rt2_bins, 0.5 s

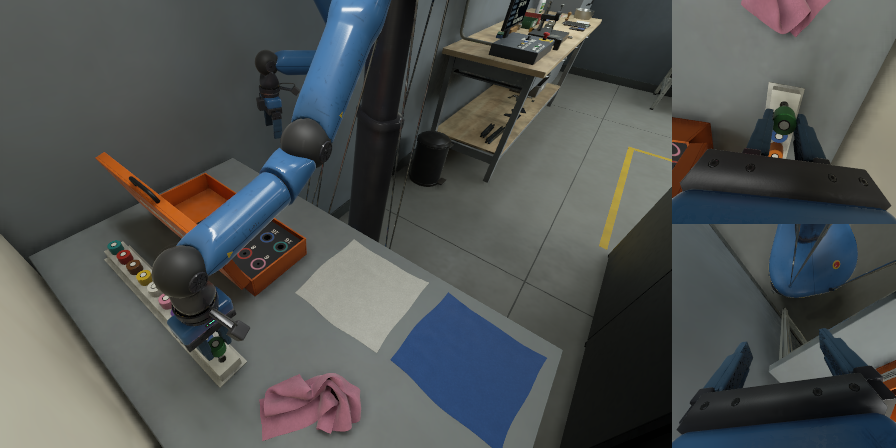R 190 -210 132, 0 0 -100, 0 100 0, 94. L 537 516 96, 0 0 -100, 91 42 0, 31. Base. Camera 474 871 701, -33 -64 -69, -90 43 4

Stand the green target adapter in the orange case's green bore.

0 128 128 128 128 128 128 0 128 128 134 128 128 128 255 128 128 128
